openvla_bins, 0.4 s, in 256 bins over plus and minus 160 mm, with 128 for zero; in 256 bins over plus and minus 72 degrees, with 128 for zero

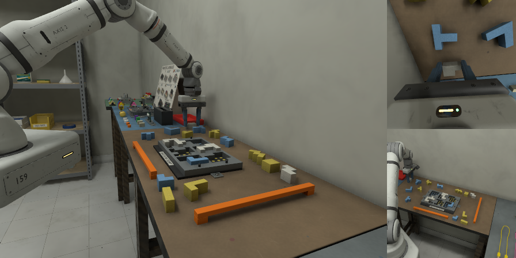R -8 -25 981, -1 97 22, -94 6 -34, 47. Camera 221, 2 -97 -22

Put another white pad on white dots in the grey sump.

129 117 125 128 127 128 98
